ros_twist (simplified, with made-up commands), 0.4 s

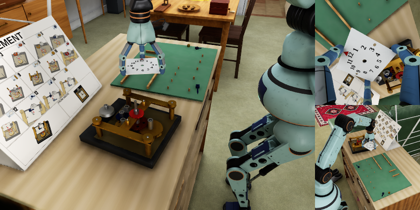R 482 273 135, 0 0 -100, -37 93 0, 123, tips 0 -69 147, 61 35 147, -61 35 146. Base. Camera 219 912 500, 25 -75 -61, -95 -31 -1

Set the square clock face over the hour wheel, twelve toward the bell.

twist: {linear: {x: -0.071, y: 0.246, z: 0.043}, angular: {x: 0.00, y: -0.01, z: 1.63}}
gripper: {position: 0.108}
thumb: {thumb_x: 0.000, thumb_y: 0.000, thumb_z: 0.000}
index: {index_x: 0.000, index_y: 0.000, index_z: 0.000}
middle: {middle_x: 0.000, middle_y: 0.000, middle_z: 0.000}
cmd_vel: {linear: {x: 0.000, y: 0.000}, angular: {z: 0.000}}
